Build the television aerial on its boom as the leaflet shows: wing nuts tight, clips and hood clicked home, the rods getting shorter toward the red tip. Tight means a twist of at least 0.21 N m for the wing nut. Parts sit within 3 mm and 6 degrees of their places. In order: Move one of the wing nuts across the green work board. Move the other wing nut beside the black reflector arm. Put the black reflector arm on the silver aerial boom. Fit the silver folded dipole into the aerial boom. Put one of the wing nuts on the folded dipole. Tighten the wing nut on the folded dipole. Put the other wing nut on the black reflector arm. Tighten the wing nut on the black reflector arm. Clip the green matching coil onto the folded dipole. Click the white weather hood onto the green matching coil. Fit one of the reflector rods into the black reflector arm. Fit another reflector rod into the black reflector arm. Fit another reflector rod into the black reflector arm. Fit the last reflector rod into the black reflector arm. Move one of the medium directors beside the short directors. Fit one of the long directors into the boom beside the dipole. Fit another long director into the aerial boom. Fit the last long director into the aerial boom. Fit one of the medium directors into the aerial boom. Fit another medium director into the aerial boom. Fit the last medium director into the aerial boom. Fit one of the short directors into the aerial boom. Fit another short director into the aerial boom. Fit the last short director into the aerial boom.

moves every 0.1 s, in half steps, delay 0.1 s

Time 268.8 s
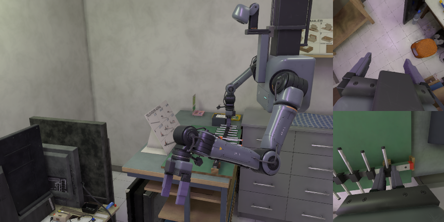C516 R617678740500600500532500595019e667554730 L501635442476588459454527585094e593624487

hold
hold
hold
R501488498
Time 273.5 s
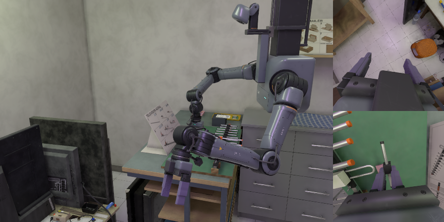C516 R547668657498600499411499546019e589571717 L501634442476588459454526585094e593624487

R585500602495544502500e628484580
R584502599495544502500e640486570
R585502600497544503500e645488552
R585502602497546503500
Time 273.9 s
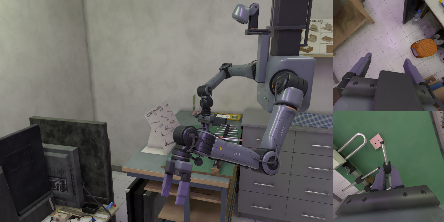C516 R566668679496600496432500573019e619568732 L501635442476588459454526585094e593624487

R582502603496544505500
R582502603498544506500
R585502602498544506500
R582502603498544506500e629464484
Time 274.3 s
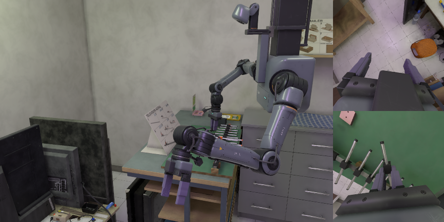C516 R582668699491600496457500590019e644562735 L501635442476588459454526585094e593624487

R581502605500546504500e615468474
R582502603500544504500e598470470
R584502604500544506500e587474465
R584502604500544506500e578476464
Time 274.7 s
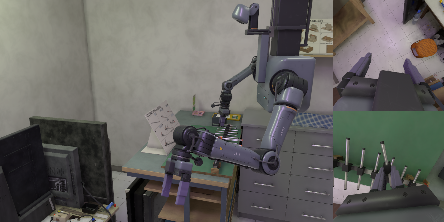C516 R601668722486599499490500600019e669554730 L501635442476588459454526585094e593624487

R582502603502544505500e564482467
R575506594502540505500e544492474
R564514579500534504500e528500483
R537524547501520503500
